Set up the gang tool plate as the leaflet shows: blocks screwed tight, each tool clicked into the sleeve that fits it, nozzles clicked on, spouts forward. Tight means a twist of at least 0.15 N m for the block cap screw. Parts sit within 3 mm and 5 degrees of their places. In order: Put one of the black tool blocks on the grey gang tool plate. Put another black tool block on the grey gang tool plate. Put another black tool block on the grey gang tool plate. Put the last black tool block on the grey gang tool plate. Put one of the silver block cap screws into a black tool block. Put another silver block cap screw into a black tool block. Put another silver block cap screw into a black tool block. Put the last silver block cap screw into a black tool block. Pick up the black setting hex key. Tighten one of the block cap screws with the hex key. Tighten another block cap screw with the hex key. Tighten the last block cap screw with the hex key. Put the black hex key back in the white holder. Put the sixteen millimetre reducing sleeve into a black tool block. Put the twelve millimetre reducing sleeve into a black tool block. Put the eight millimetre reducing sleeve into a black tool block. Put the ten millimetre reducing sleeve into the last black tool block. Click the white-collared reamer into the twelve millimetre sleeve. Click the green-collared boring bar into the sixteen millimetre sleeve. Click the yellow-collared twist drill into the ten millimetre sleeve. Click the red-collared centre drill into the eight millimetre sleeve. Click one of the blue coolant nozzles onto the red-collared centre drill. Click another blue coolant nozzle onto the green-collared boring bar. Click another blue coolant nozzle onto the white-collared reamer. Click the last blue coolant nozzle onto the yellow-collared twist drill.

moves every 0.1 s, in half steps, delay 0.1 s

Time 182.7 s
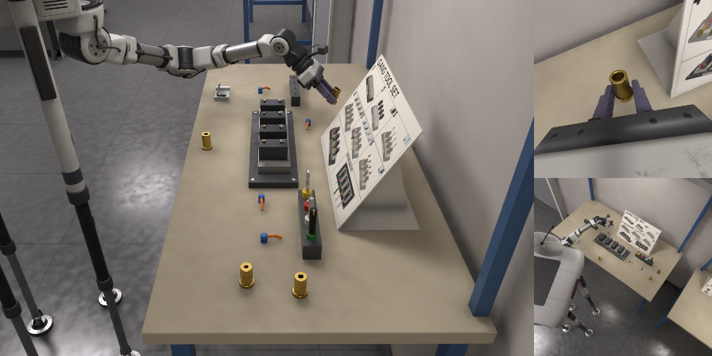C535 R545663592562577481480492402031e430644638

R390466458504496552500
R388468458504494552500
R387470456506494551500e523440502
R384478455506496551500e516416511
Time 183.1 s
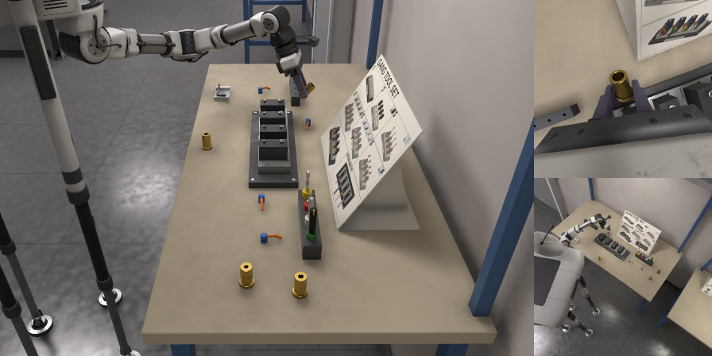C535 R521655584530594486487490401031e434633639

R383484454506494551500e508392516
R381492455508494550500
R384504455509494551500e506386498
R395526458508494550500e509394492
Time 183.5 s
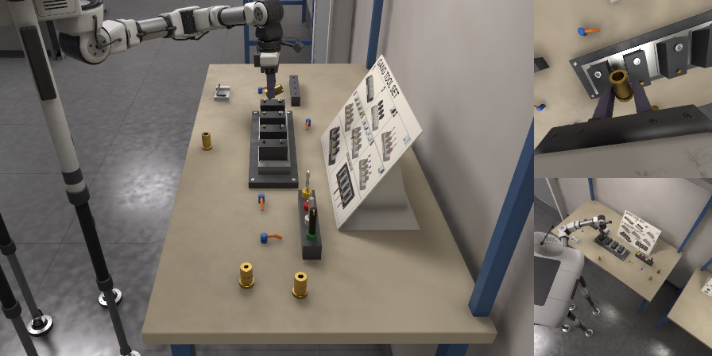C535 R495653574495600493494493400031e436611640

R412540466507492545500e516436480
R442552473506494539500e524486475
R473552487505496530500
R488540493503498519500
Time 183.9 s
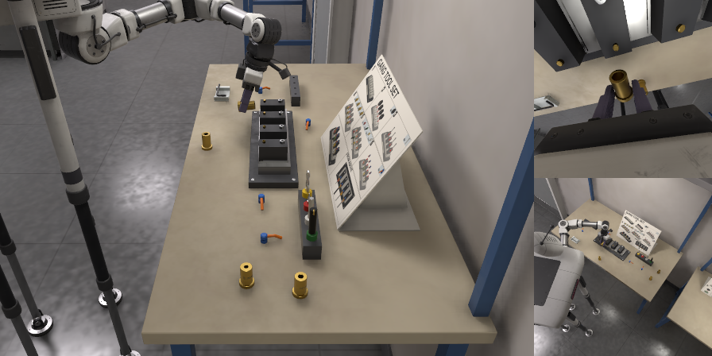C535 R479662568465594498500498400031e441605636

R496526498502498511500
R499512498502500506500
hold
hold
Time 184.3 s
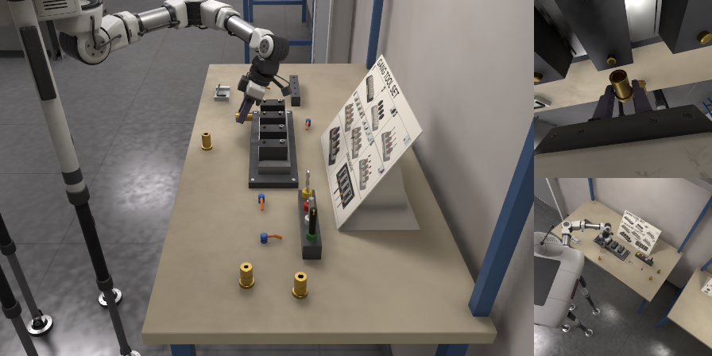C535 R478667567457590499501500400031e443607634

hold
hold
R507506500
R513512499
R517512496
